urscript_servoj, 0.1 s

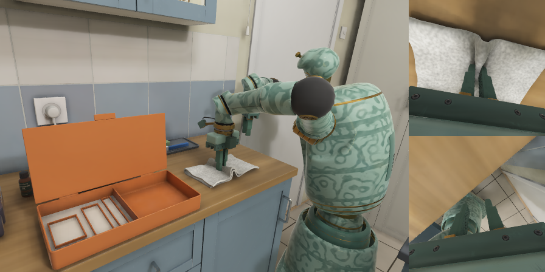R joints 121 -9 -83 88 141 -118 -88, 424 122 60, 0 0 -100, 72 -69 0, 30. L joints 45 117 -29 131 135 -89 39, 369 430 19, -1 1 -100, -22 -97 0, 8. Torso joints 136. Base. Camera 2 1107 378, 52 -79 -32, -83 -56 6
servoj([2.1104, -0.1528, -1.4423, 1.5436, 2.4552, -2.0576, -1.5366]) # right
rq_move(185) # right
servoj([0.7857, 2.0442, -0.4983, 2.2875, 2.3502, -1.5543, 0.6852]) # left
rq_move(236) # left
set_torso([0.136])
set_base([0.000, 0.000, 0.0000])

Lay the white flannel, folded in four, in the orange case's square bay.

servoj([0.8048, 2.0574, -0.5029, 2.2957, 2.3522, -1.5476, 0.6810]) # left
rq_move(245) # left
